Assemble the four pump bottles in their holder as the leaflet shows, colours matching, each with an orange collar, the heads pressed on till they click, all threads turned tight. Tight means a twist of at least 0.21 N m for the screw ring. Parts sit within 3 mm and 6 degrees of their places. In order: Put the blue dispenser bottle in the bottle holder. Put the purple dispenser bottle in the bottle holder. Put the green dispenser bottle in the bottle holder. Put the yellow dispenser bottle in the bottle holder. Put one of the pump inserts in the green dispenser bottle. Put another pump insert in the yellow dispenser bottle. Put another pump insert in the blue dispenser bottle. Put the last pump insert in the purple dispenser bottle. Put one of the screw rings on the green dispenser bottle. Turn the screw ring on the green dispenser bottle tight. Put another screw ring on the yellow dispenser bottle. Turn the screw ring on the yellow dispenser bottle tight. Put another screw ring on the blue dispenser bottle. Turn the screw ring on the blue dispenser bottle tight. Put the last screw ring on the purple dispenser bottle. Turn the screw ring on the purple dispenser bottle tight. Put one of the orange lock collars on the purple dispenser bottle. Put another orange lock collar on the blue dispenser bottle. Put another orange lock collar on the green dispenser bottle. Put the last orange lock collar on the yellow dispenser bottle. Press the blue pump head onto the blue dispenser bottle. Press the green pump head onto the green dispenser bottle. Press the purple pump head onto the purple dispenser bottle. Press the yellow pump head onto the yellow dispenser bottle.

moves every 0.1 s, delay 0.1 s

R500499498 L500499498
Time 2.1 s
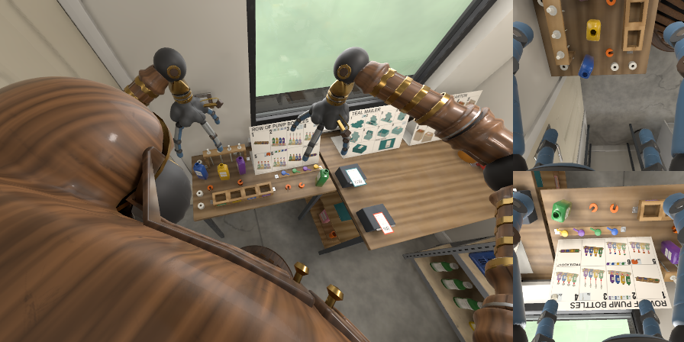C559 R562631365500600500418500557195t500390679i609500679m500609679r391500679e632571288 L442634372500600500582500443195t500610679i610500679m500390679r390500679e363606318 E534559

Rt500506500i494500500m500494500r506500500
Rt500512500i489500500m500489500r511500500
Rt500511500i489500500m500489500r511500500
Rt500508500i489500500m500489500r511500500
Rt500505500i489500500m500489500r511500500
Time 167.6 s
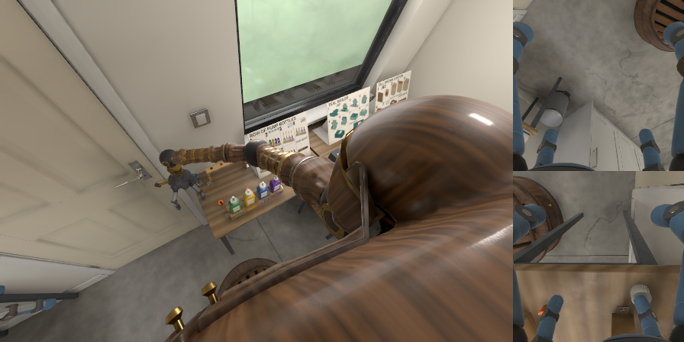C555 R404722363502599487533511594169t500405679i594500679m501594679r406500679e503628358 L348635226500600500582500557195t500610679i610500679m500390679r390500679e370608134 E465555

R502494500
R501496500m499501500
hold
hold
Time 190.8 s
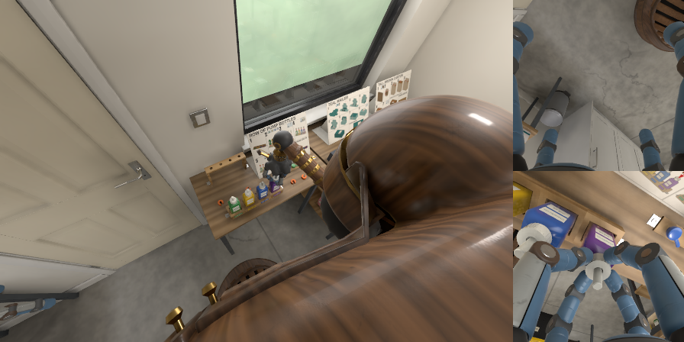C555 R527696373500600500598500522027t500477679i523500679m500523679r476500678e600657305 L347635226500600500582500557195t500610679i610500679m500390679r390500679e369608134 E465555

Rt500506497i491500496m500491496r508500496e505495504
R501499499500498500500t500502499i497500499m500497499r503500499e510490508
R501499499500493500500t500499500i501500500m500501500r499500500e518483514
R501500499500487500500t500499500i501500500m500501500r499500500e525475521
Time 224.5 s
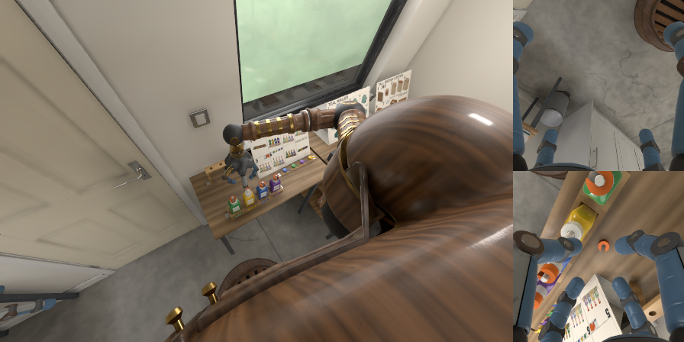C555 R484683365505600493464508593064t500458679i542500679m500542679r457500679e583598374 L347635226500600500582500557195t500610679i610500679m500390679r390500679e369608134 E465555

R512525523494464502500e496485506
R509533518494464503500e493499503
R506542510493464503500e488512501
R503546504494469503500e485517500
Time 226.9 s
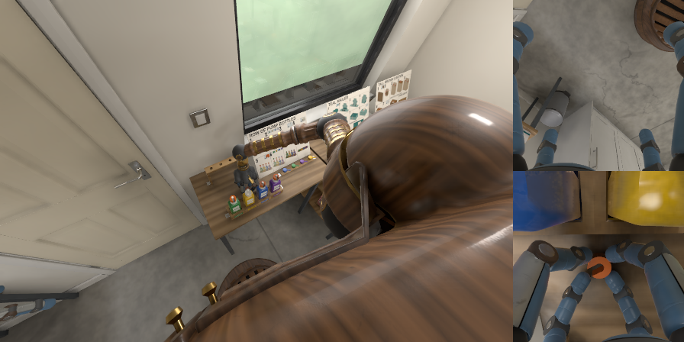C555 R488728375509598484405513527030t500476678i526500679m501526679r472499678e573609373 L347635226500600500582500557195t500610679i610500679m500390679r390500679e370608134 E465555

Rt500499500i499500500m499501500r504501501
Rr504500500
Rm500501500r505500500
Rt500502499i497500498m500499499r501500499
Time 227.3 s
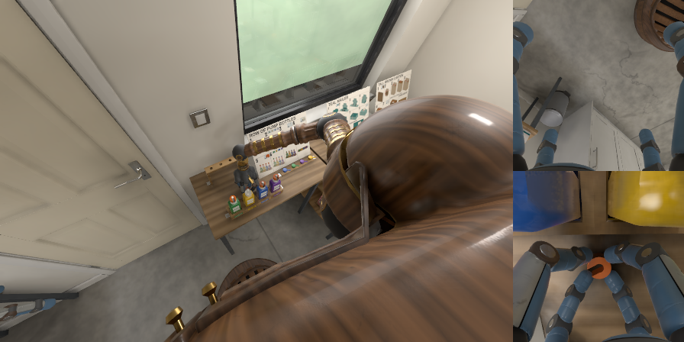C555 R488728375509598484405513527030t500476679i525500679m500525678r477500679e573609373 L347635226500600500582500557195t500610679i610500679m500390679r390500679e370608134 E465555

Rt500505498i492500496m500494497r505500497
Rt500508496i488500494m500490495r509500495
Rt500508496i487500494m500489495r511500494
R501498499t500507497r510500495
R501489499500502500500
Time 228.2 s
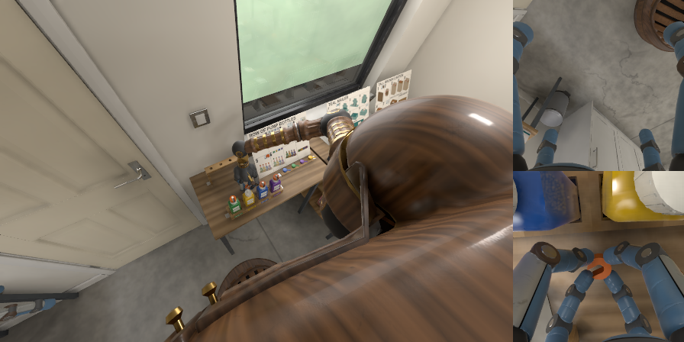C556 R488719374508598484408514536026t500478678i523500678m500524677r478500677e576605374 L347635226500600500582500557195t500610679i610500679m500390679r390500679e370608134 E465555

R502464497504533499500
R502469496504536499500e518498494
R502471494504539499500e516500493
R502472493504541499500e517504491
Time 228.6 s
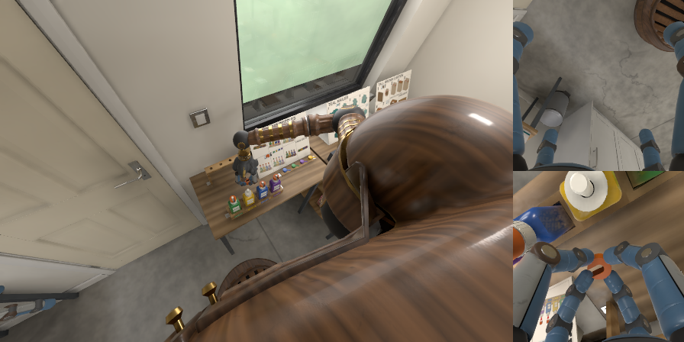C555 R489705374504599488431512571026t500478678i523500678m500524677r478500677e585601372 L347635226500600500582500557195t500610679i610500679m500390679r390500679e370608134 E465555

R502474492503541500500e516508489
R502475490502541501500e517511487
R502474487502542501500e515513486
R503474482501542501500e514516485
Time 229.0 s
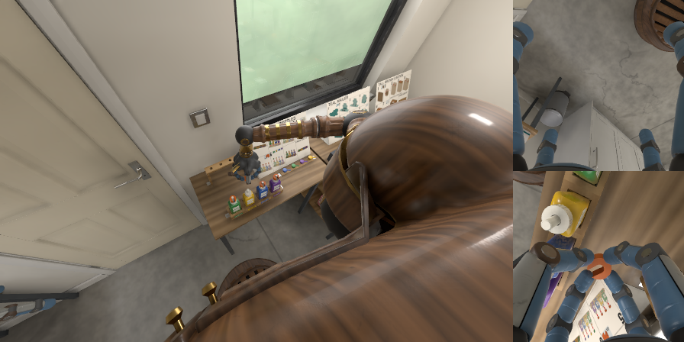C555 R489691370498600493493507599026t500478678i523500678m500524677r478500677e593604367 L347635226500600500582500557195t500610679i610500679m500390679r390500679e370608134 E465555

R503474477501540502500e513517484
R504478470501536502500e511518484
R505484465500530502500e508520484
R504495469499521501500e506520486
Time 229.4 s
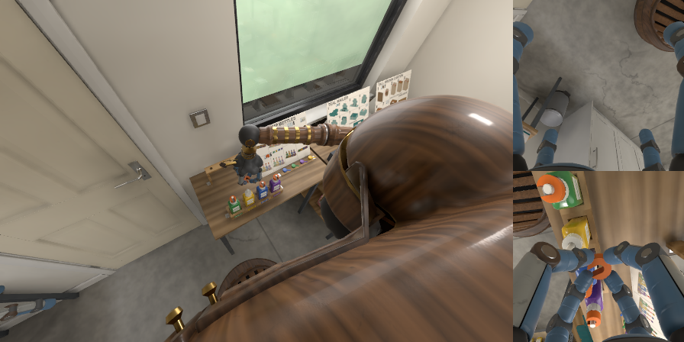C555 R489681363493600498545506589026t500478678i523500678m500524677r478500677e599611359 L347635226500600500582500557195t500610679i610500679m500390679r390500679e370608134 E465555

R503505478499512501500e502515489
R502506489500505500500
hold
Ri488501495m499489496r510501496
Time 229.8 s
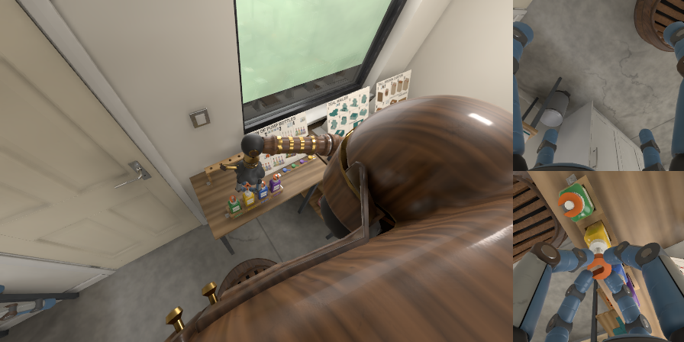C555 R490680351490600500568507573026t500478678i523500678m500524677r478500677e601618355 L347635226500600500582500557195t500610679i610500679m500390679r390500679e369608134 E465555

R501500500499500500500
hold
hold
R501507498501500501500
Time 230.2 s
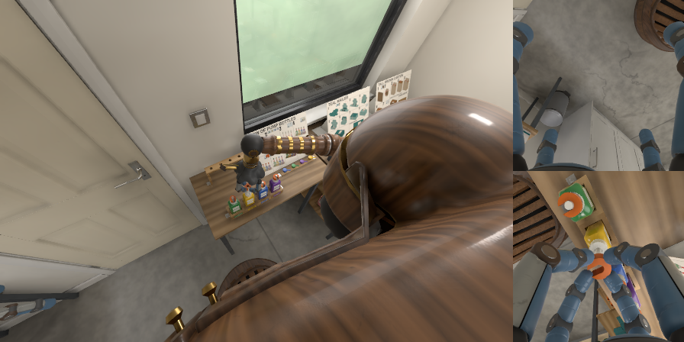C555 R490680351490600499568507573026t500478678i523500679m500524678r477500678e601618355 L347635226500600500582500557195t500610679i610500679m500390679r390500679e369608134 E465555

R501513498502501502500
R501514498
R501513499
R501513500
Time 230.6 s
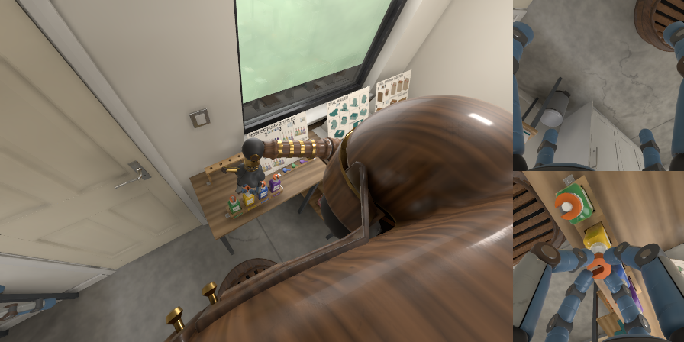C555 R490684351489599501568507573026t500478678i522500679m500524679r477500678e602620352 L347635226500600500582500557195t500610679i610500679m500390679r390500679e369608134 E465555

R502512499
R501510499
R501507500i488500494m500488494r510502495
R501504500
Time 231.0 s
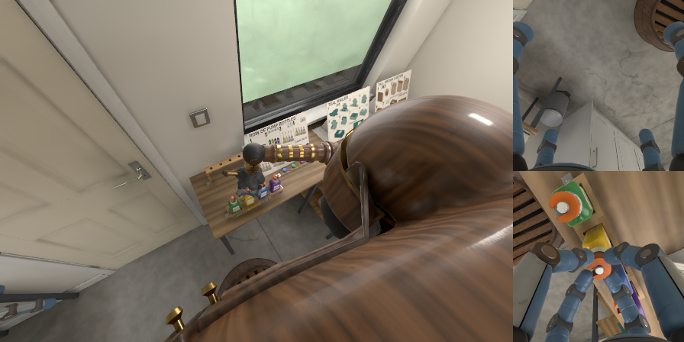C555 R490690351489599501568507573026t500478678i522500679m500524679r477500678e602622350 L347635226500600500582500557195t500610679i610500679m500390679r390500679e369608134 E465555

hold
hold
R501500500
hold
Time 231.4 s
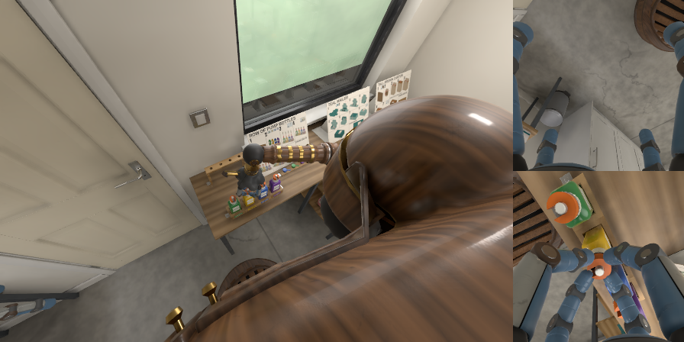C555 R490691351489599501568507573025t500478678i522500678m500524678r477500678e602623350 L347635226500600500582500557195t500610679i610500679m500390679r390500679e369608134 E465555

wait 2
Rt500503498i493500497m500493496r507501497
Rt500501500i499500500m500499500r501500500
Rt500499500i501500500m500501500r499500500
Rt500498500i501500500m500501500r499500500
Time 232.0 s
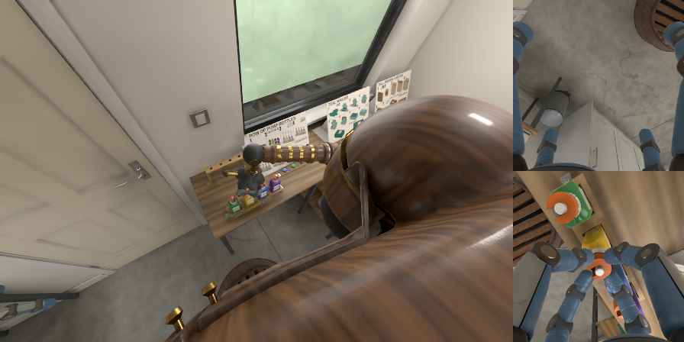C555 R490691351489599501568507573026t500478678i523500679m500524678r477500678e602623350 L347635226500600500582500557195t500610679i610500679m500390679r390500679e369608134 E465555

Rt500498500i502500500m500502500r498500500
Rt500497500i502500500m500502500r497500500
Rt500494500i507500500m500506500r493500500
R501499499t500494500m500505500r495500500
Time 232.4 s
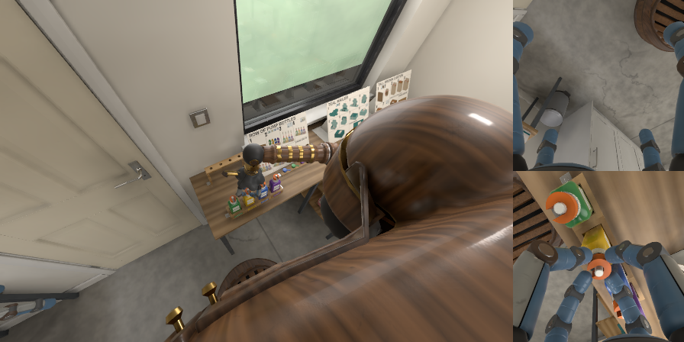C555 R490691351489599501568507573033t500474678i525500679m500527679r474500679e602623350 L347635226500600500582500557195t500610679i610500679m500390679r390500679e369608134 E465555

Rr496500500
Rt500498501
hold
hold
R504489502500498500500t500495500i505500500m500504500r496500500
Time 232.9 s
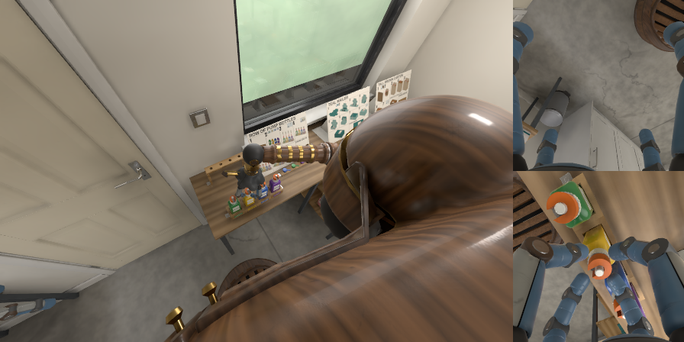C555 R490691351489599501568507573043t500469679i531500679m500531679r469500679e602623350 L347635226500600500582500557195t500610679i610500679m500390679r390500679e369608134 E465555

R509478506501494500500t500490500i510500500m500510500r490500500
R519473517502487500500r491500500
R529474527502480499500e526458506
R535479533502471499500t500499500i502500500e528451504
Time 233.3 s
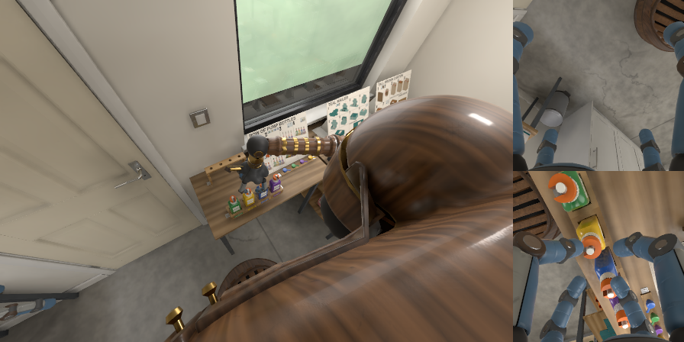C555 R496682356489599501557505582060t500460679i540500679m500540679r460500679e606616352 L347635226500600500582500557195t500610679i610500679m500390679r390500679e370608134 E465555

R536487535503465499500e527452501
R533493532503463499500e521457500
R529497528503462498500e515462501
R526500525503461498500e510468501
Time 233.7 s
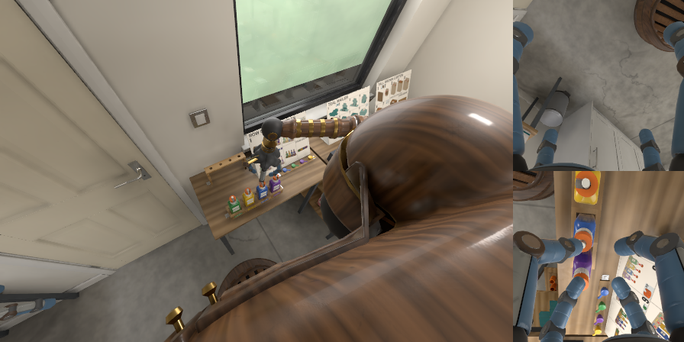C555 R510677370491600500508501600062t500459679i541500679m500541679r459500679e618595352 L347635226500600500582500557195t500610679i610500679m500390679r390500679e369608134 E465555

R524501523503461498500e508471501
R523502521503460498500e505473502
R522504520503460499500e503475502
R521506520503459499500
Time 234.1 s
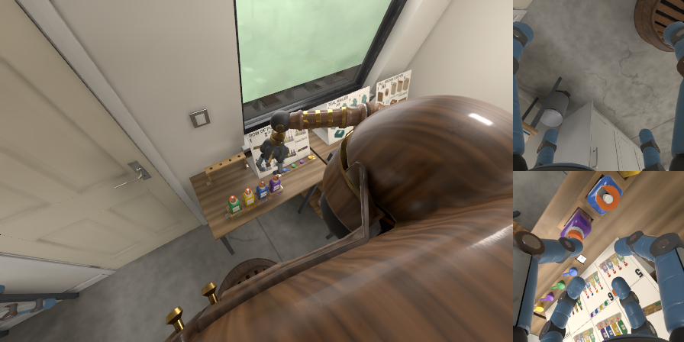C555 R520678380493600500450497587062t500459679i541500679m500541679r459500679e622582353 L347635226500600500582500557195t500610679i610500679m500390679r390500679e369608134 E465555

R521507520503459498500
R520508519502459498500
R520511519502459498500e498485504
R521513520502459499500e495483506
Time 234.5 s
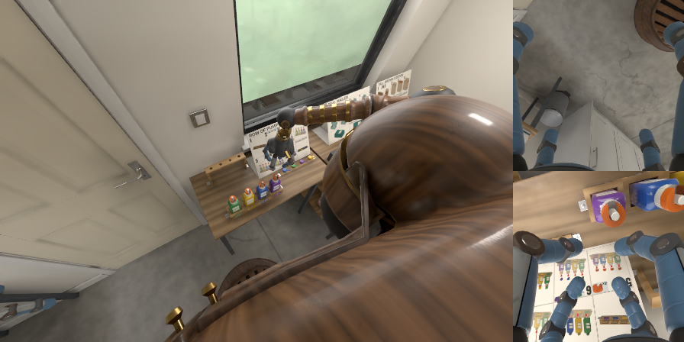C555 R528681388496600500412496548062t500459679i541500679m500541679r459500679e622574353 L347635226500600500582500557195t500610679i610500679m500390679r390500679e369608134 E465555

R521515519502460499500e492484508
R521518520502460498500e492490508
R522525520501461498500e494500506
R522532521501462499500e493509506
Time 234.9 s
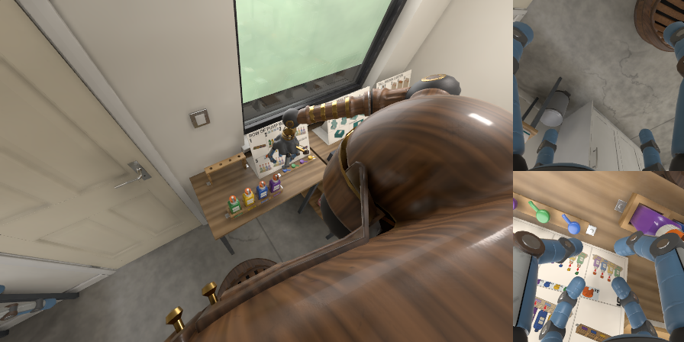C555 R538690398498600500402498480062t500459679i541500679m500541679r459500679e620568356 L347635226500600500582500557195t500610679i610500679m500390679r390500679e369608134 E465555

R520540518501465499500
R516545514501470499500
R510541508501479499500
R505531503501487499500
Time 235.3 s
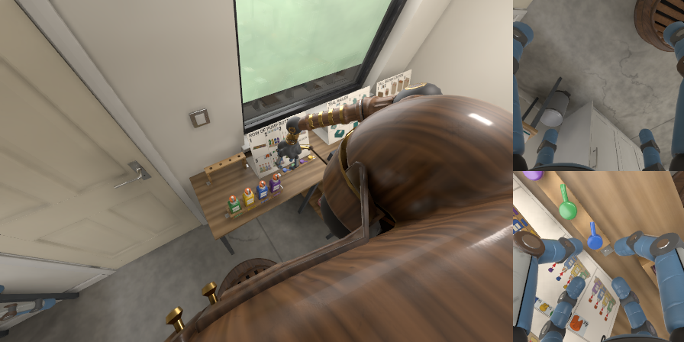C555 R546708406500600499423499436062t500459679i541500679m500541679r459500679e617575358 L347635226500600500582500557195t500610679i610500679m500390679r390500679e369608134 E465555

R502518500501493499500
R500506498501497500500
hold
hold
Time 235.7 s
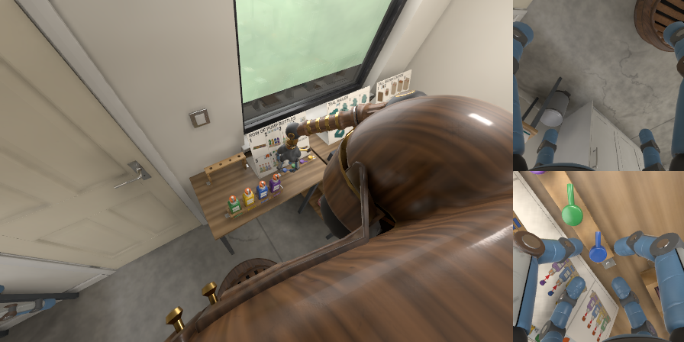C556 R547714406500600499429500429062t500459679i541500679m500541679r459500679e615581359 L347635226500600500582500557195t500610679i610500679m500390679r390500679e369608134 E465555

hold
hold
hold
R499499499e497497503
hold
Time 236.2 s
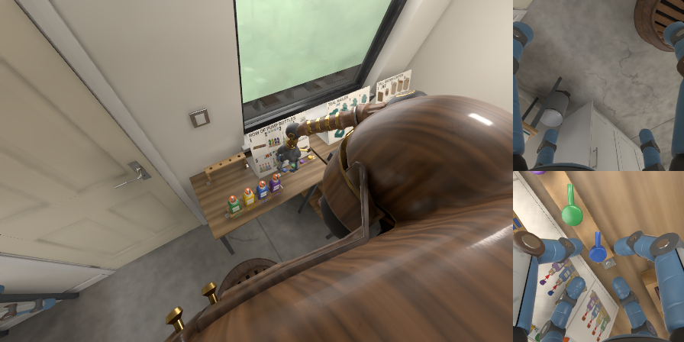C555 R547714406500600500429500429062t500459679i541500679m500541679r459500679e615580359 L347635226500600500582500557195t500610679i610500679m500390679r390500679e369608134 E465555

hold
R501507500500501500500t500502500i498500500m500499500r501500500
R501514500501502500500t500506500i495500500m500495500r505500500
R501518500i495500500
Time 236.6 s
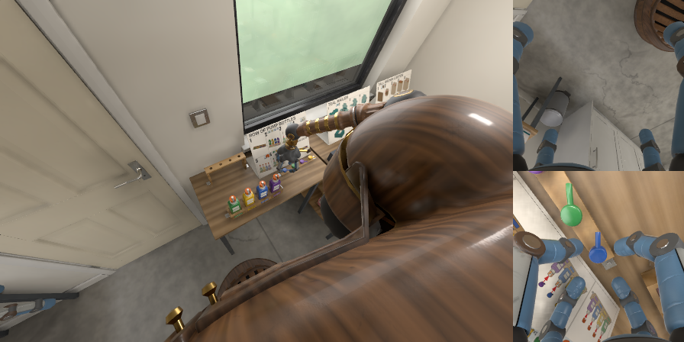C555 R547717406500600500428500430061t500460679i540500679m500541679r460500679e614581360 L347635226500600500582500557195t500610679i610500679m500390679r390500679e369608134 E465555

R500517499t500506500i495500500m500495500r505500500
R500513500t500506500i494500500m500495500r505500500
R500509499t500506500i494500500m500495500r505500500e500514496
Rt500506500i494500500m500495500r504500501
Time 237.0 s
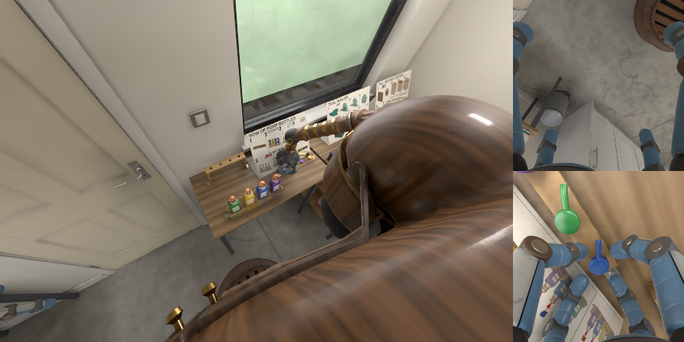C555 R547723407500600500428500431048t500468679i534500679m500535679r467500678e613586359 L347635226500600500582500557195t500610679i610500679m500390679r390500679e369608134 E465555

Rt500506500i494500500m500495500r503500501
R500500500t500506500i494500500m500495500r505500500
Rt500506500i494500500m500494500r506500500
Rt500506500i494500500m500494500r506500500
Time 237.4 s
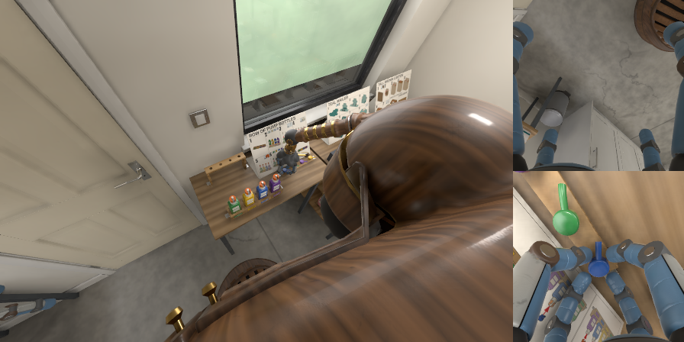C555 R547724407500600500428501431032t500476679i526500679m500528679r473500679e613589358 L347635226500600500582500557195t500610679i610500679m500390679r390500679e369608134 E465555

Rt500506500i494500500m500494500r506500500
Rt500501499i494500499m500494499r506500499
Ri499500499m500499499r506500499
Rt500507496i492500495m501492496r507500496
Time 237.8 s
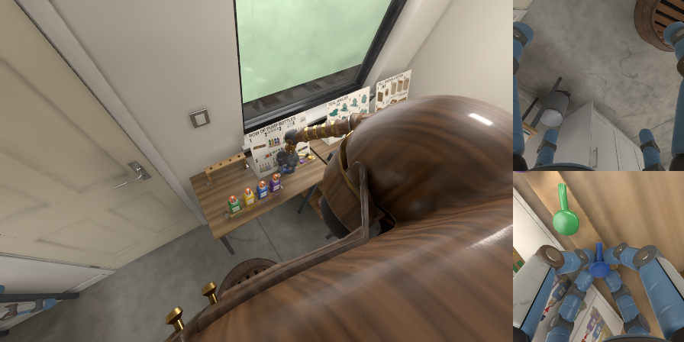C555 R547724407500600500428501431025t500479680i522500680m499524680r478500680e613589358 L347635226500600500582500557195t500610679i610500679m500390679r390500679e369608134 E465555

Rt500512495i485500492m501486493r513500493
Rm500486493
hold
R501497499
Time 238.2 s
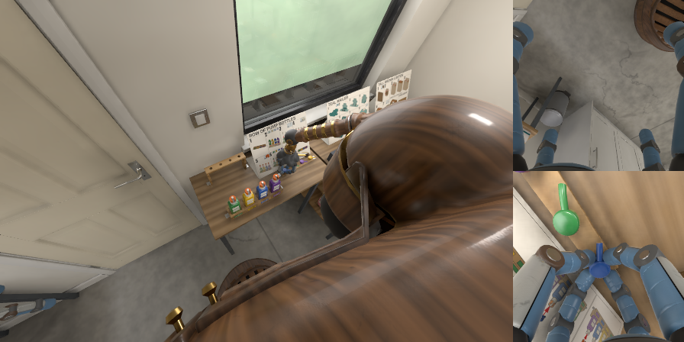C555 R547724407500600500428501431022t500481679i521500679m500523679r479500679e613589358 L347635226500600500582500557195t500610679i610500679m500390679r390500679e369608134 E465555

R500486499
R499473498500501500500
R496460493500504500500
R491450487500508500500t500511495i485499493m501485493r513500493e509471498
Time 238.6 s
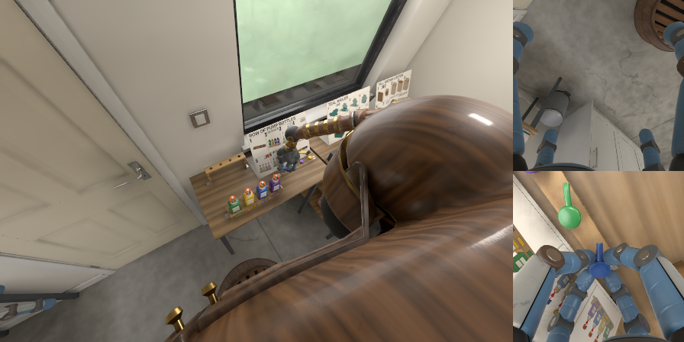C556 R547717406501600501427501432022t500481679i521501679m500523679r479500679e615585358 L347635226500600500582500557195t500610679i610500679m500390679r390500679e369608134 E465555

R484447480499514501500t500512494i483499492m501483492r515500492e508469498
R479450474499519501500t500513493i481499490m501482490r517499490
R475454469499525500500m500481490
R471459465499530500500t500513493
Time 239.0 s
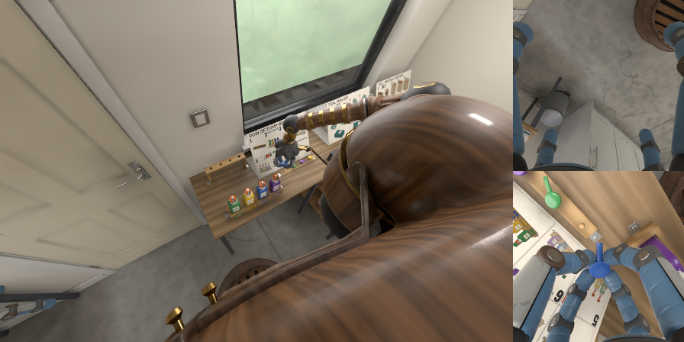C555 R539695397500600501413500451022t500481679i521501679m500523679r479500679e619573356 L347635226500600500582500557195t500610679i610500679m500390679r390500679e369608134 E465555

R469464462499532500500e504514495
R468469460499532500500e501523497
R466474459499530501500e492517505
R464478457499526500500e485512513
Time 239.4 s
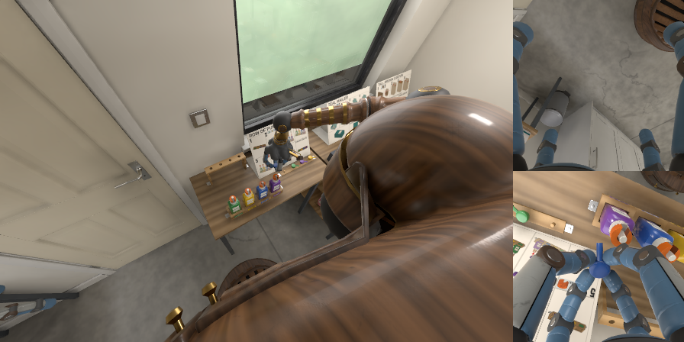C555 R525679381500600501400500496022t500481679i521501679m500523679r479500678e621575354 L347635226500600500582500557195t500610679i610500679m500390679r390500679e369608134 E465555

R465488457499520500500e479516516
R468498461499514500500e478519516
R477508471499509500500e481520512
R488514484499505500500e487519506
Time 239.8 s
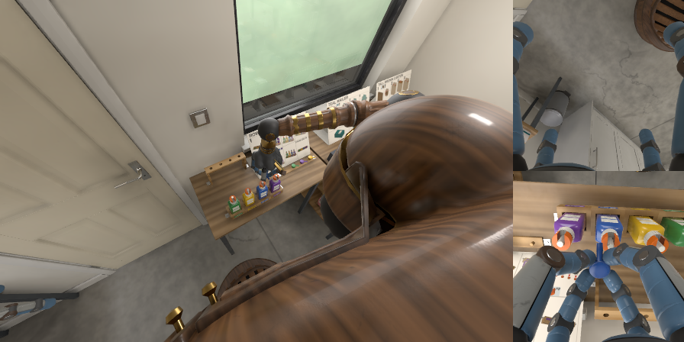C555 R511675364500600501403500523022t500481679i521501679m500523679r479500678e614581360 L347635226500600500582500557195t500610679i610500679m500390679r390500679e369608134 E465555

R496511493e494511502
R500504497t500510495i486499492m501486493r511500494e498503501
hold
Rr512500494
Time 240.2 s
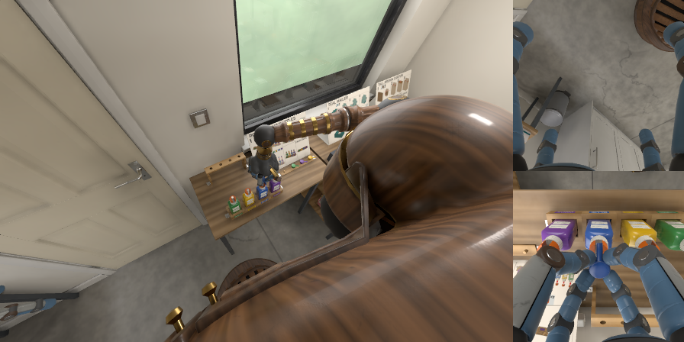C555 R509679361500600500404500526022t500481679i521501679m500523679r479500679e610586362 L347635226500600500582500557195t500610679i610500679m500390679r390500679e369608134 E465555

R501500500
R501506500500501501500
R502513500500502501500
R502512500500502500500
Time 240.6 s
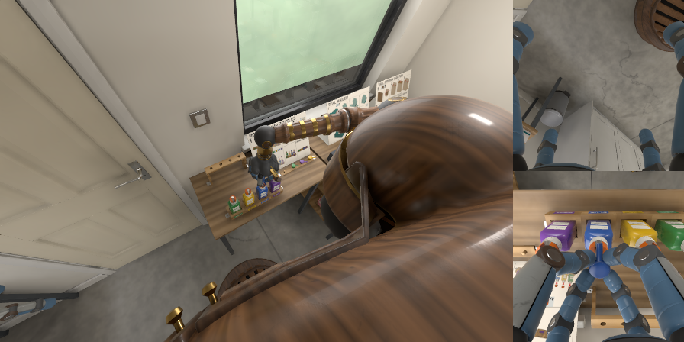C555 R509681361500600500404500527022t500481679i521501679m500523679r479500679e611587361 L347635226500600500582500557195t500610679i610500679m500390679r390500679e369608134 E465555

R501508500
R501506499i485498493m501485493
R501507499t500511494i484498492m501484492r514500493
R501509500t500512494i482498491m501483491r516500492
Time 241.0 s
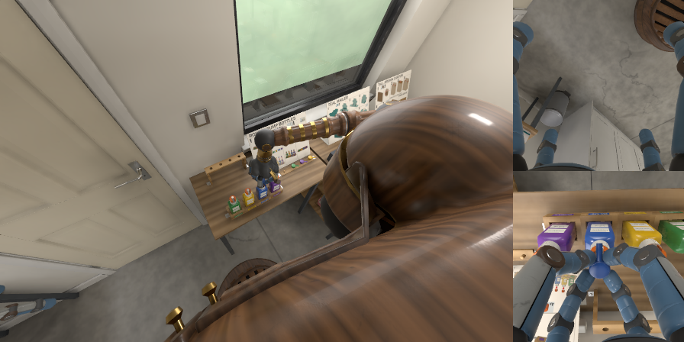C555 R509684362500600500404500529022t500481679i521500679m500523679r479500679e610590361 L347635226500600500582500557195t500610679i610500679m500390679r390500679e369608134 E465555

R501510500t500513493i481499490m501481490r517499491
hold
hold
R501502499t500514493i481500490m500482491r517500491
R501500499
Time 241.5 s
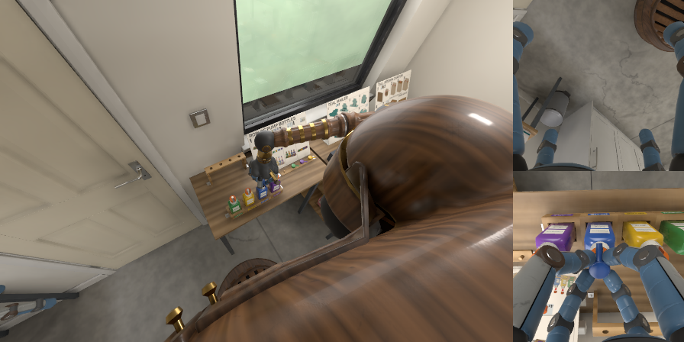C555 R509686362500600500404500528021t500481679i521500679m500523678r479500678e610591361 L347636227500600500582500557195t500610679i610500679m500390679r390500679e369608134 E465555

R501499500
hold
hold
Rt500510495i486499493m501486494r512500494
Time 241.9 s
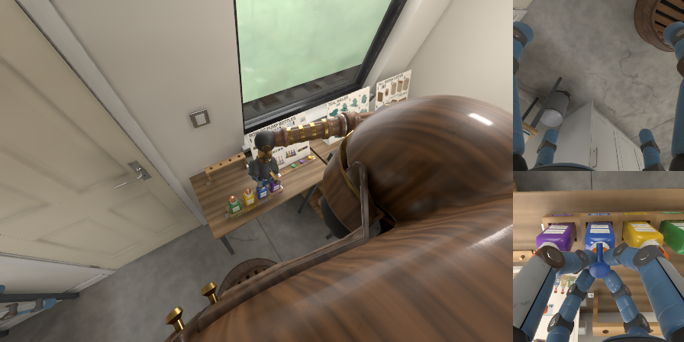C555 R509686362500600500404500528022t500482679i521501679m500523679r479500678e610591360 L347635226500600500582500557195t500610679i610500679m500390679r390500679e369608134 E465555

Rt500507497i491499496m500491496r508500496
Rt500502499i498500499m500498499r502500499
Rt500499500i501500500m500500499r499500500
Rt500499500m500501500r499500500
Rt500498499i501500499m500501499r499500499
Rt500498499i502500499m500502499r498500499
R501499499500499500500t500491500i507500500m500507500r493500500
R501499499t500487500i511500500m500512501r488500501
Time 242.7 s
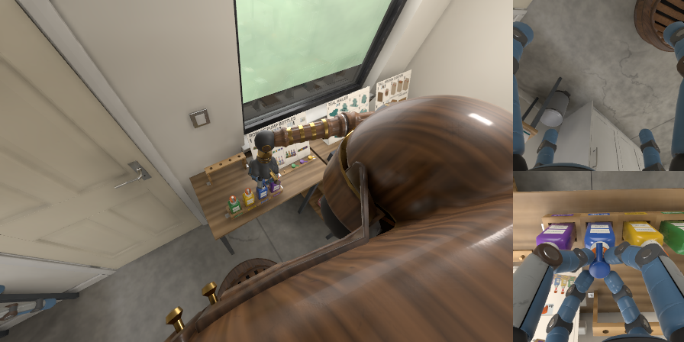C555 R509686362500600500404500528027t500478679i524501679m500526678r477500678e610591360 L347635226500600500582500557195t500610679i610500679m500390679r390500679e369608134 E465555

R501496499t500485500i515500500m500515501r484500501
R501488499t500488499m500512500
R503481502m500505500
R510482509500498500500
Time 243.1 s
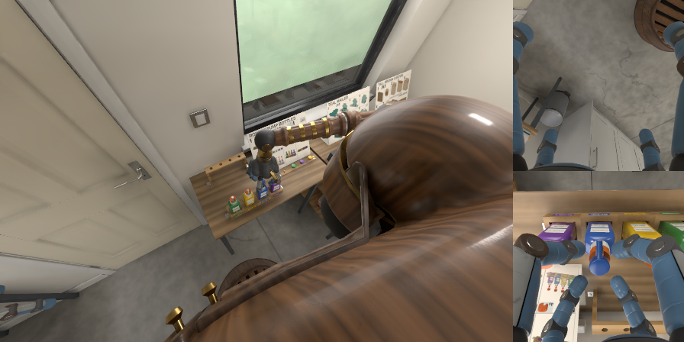C555 R509683362500600500404500528059t500462679i538501679m500540679r462500679e611589361 L347635226500600500582500557195t500610679i610500679m500390679r390500679e369608134 E465555

R520487519500494501500e514477493
R532496530500490501500
R540503539500487500500
R544508543500482500500
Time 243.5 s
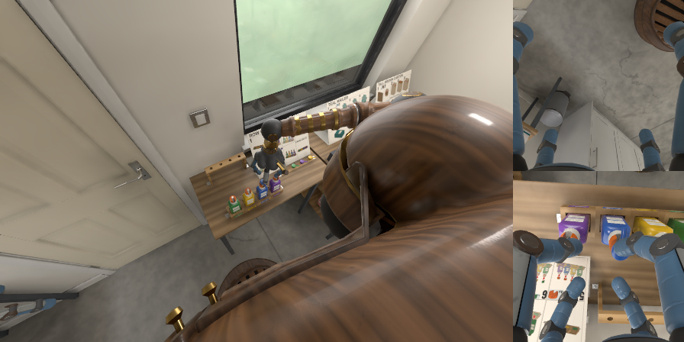C555 R517678370500600500402500519063t500459678i540501679m500541679r459500679e617580357 L347635226500600500582500557195t500610679i610500679m500390679r390500679e370608134 E465555

R543512543500477500500
R542515541501473500500
R540517540501471500500e507489494
R541520540501470500500e503494497
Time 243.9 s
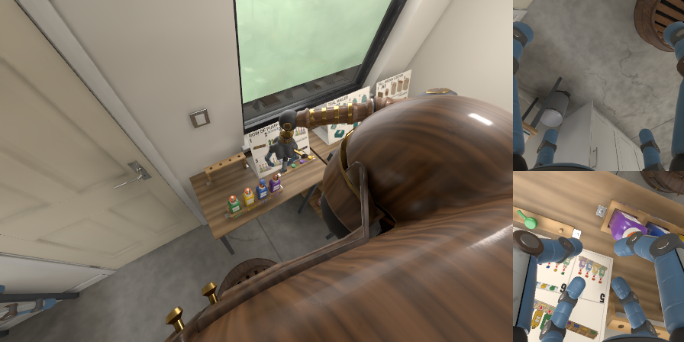C555 R535683388499600499401499486063t500459678i540501679m500541679r459500679e625574351 L347635226500600500582500557195t500610679i610500679m500390679r390500679e369608134 E465555

R540523540501471500500e501500499
R539528537501474500500
R535532535501478500500
R528539528501484500500
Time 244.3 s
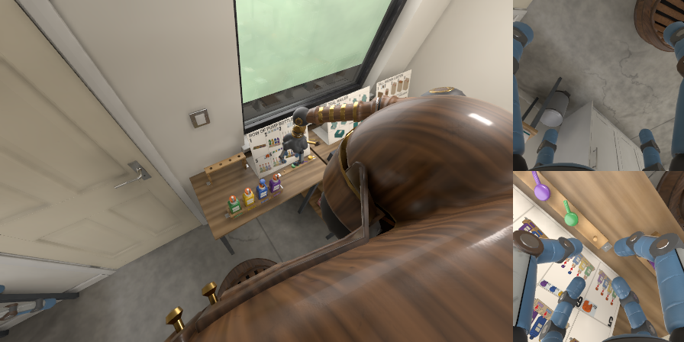C555 R551692404499600499414499450063t500459678i540501679m500541679r459500679e626574350 L347635226500600500582500557195t500610679i610500679m500390679r390500679e369608134 E465555

R520542520502489500500e491524505
R511537509502493499500e491520505
R503527501501495499500
R499514498
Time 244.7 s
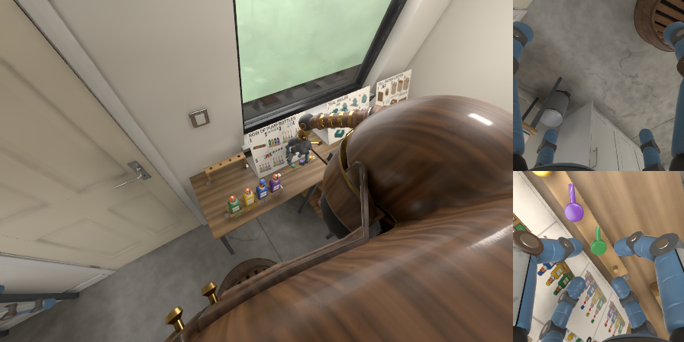C556 R562711415499600499428499431063t500459678i540501679m500541679r459500679e622583351 L347635226500600500582500557195t500610679i610500679m500390679r390500679e369608134 E465555

hold
hold
hold
R499506499501501500500t500502501i496499500m500496500r504500500
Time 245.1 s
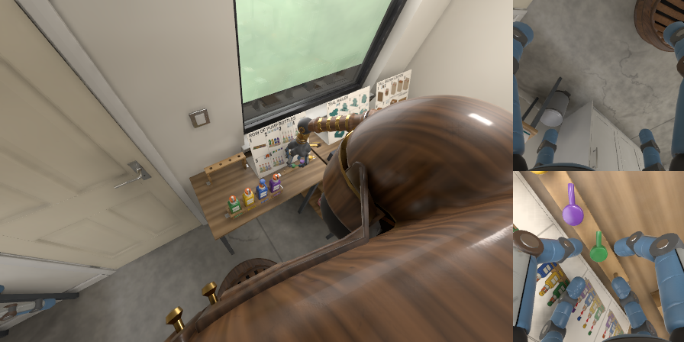C555 R562714415499600499429499429063t500459678i540501679m500541679r459500679e621586352 L347635226500600500582500557195t500610679i610500679m500390679r390500679e369608134 E465555

R499514499t500504501i495499500m500494500r506500500
R500518498501501500500t500505500i495500500m500494500
R500517498t500506500i495500500m500494500r506500500
R500513499t500506500i495500500m500494500r506500500
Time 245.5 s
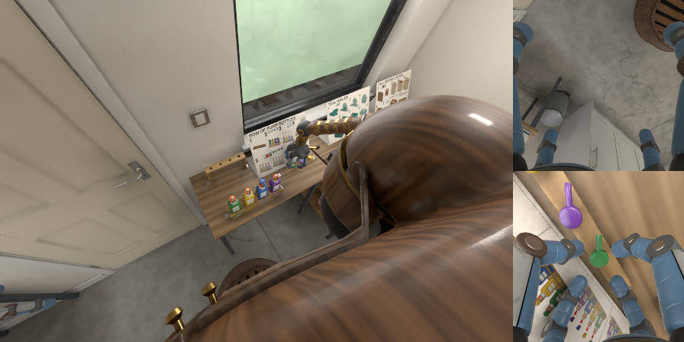C555 R562719415500600500428500430054t500462679i536500679m500536679r464500679e620590351 L347635226500600500582500557195t500610679i610500679m500390679r390500679e369608134 E465555

R500509499t500505500i495500500m500494500r506500500
R500504499t500506500i494500500m500494500r506500500
R500501499t500506500i494500500m500494500r506500500
Rt500505500i494500500m500494500r506500500
